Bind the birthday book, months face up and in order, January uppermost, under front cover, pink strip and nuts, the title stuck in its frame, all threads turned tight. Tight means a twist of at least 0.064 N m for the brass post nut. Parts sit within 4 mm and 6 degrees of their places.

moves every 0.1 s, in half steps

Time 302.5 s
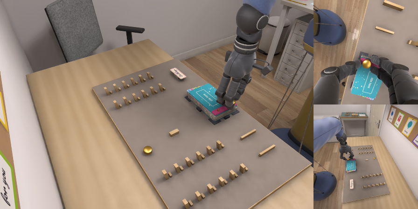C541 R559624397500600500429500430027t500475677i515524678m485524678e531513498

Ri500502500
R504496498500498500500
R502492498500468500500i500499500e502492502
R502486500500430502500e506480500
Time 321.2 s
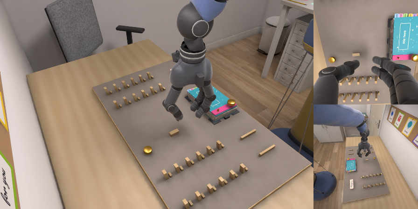C541 R519616373501600501588499548034t500471676i515528678m485527678e546488472

R425502452500412502500e526504424
R424504450500410502500e528510420
R422508450498406502500e529518414
R420510450500404502500
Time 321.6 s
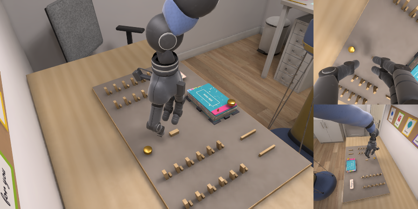C541 R502618363501600501541499591034t500471676i515528678m485527678e553488455

R433506457500422502500e518542427
R456504469500444504500e499548456
R477502486498470504500e489540483
R494502496498488502500e490528493
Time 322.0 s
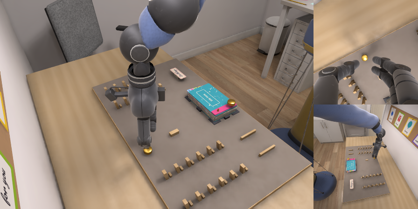C541 R491619356500600501499499600034t500471676i515528678m485527678e554495446

hold
Re490522497
hold
R502498500
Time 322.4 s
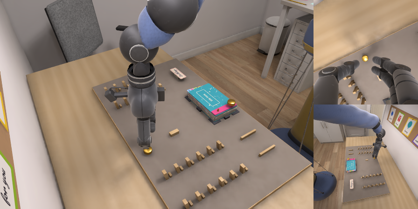C541 R491619356499600500498500600034t500471676i515528678m485527678e553497447

hold
hold
R504518498e491532489
R504538496e481554489
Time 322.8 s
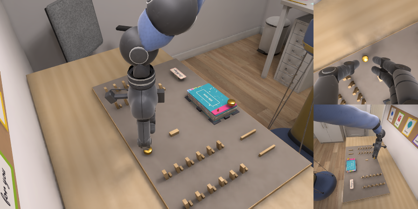C541 R491622356499600500498500600034t500471676i515528678m485527678e552498447

R502554494e477570488
R502550494500500500500e479568488
R504540498e483558489
R504526500500500500500e488542493
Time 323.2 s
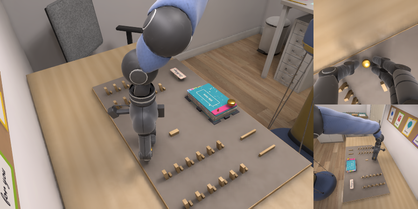C541 R491632355500600500498500600034t500471676i515528678m485527678e548509446

R504512500e492532493
R502504500e494528494
Re494528494
hold
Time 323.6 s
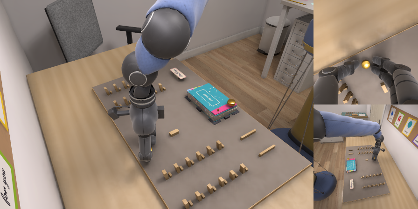C541 R491632355500600500498500600033t500471676i515527678m485527678e546513447

hold
Rt500503500i500496500m500496500
Rt500504500i500495500m500495500
hold
Rt500505500i500495500m500495500
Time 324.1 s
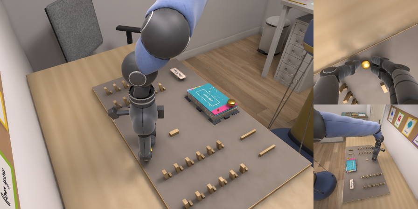C541 R491632355500600501498499600029t500474676i515524678m485526678e546513447

Ri500495500m500495500
Rt500505500i500495500
Rt500505500i500495500m500494500
Rt500505500i500495500
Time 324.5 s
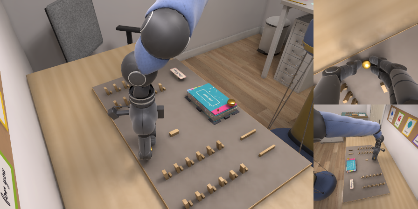C541 R491632355500600501498499600021t500479677i515519678m485525679e547513446

Rt500505500i500495500m500494500
Rt500505500i500495500m500493499
Rt500501500i500498500
Rt500499500i500500499m500493499
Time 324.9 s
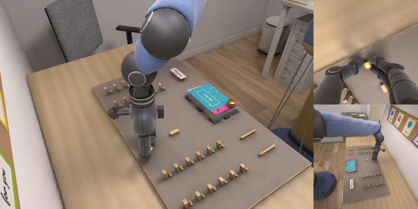C541 R491632355500600501498499600014t500483677i515515679m485524679e547513446

Rt500503499i500497499m500496499
Rt500508497i500493497m500493497
Rt500512496i500490497m500489497
Rt500512496m500489497
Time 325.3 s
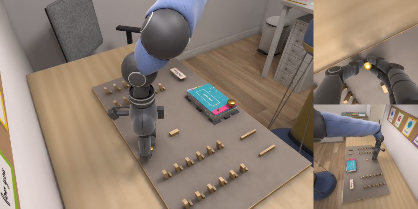C541 R491632355500600501498499600011t500484676i515512677m485523678e547513446

R504502500t500511496
R504494500i500495498
R504482500
R504458500
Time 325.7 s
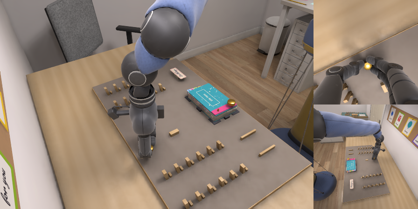C541 R491632355500600500498500600009t500485676i515510677m485524678e546512447

R508436501500498500500i500496498m500488496
R523426510500484500500
R544434523500466500500
R567460539500444500500e485460561
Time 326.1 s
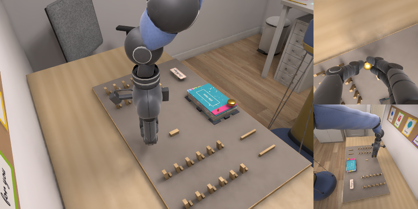C541 R495619357500600500486500599009t500485676i515510677m485523678e548501452

R584484551502428500500e478472573
R592498557502422498500e487466569
R596498555502420498500
R598498556502418498500
